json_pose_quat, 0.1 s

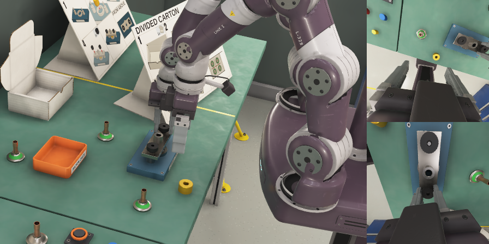R 404 -175 67, 0 0 -100, 100 7 0, 29. L 341 42 190, 0 1 -100, 0 -100 -1, 94. Base. Camera 276 1213 948, 5 -85 -52, -98 -13 12
{"right": {"position": [0.404, -0.175, 0.067], "rotation": [0.000, 0.684, 0.730, 0.000], "gripper": 0.029}, "left": {"position": [0.341, 0.042, 0.190], "rotation": [0.004, -1.000, 0.000, 0.001], "gripper": 0.094}, "base": [0.000, 0.000, 0.000]}

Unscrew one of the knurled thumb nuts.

{"right": {"position": [0.401, -0.173, 0.067], "rotation": [0.000, 0.483, 0.876, 0.000], "gripper": 0.000}, "left": {"rotation": [0.003, -1.000, 0.000, 0.001]}}
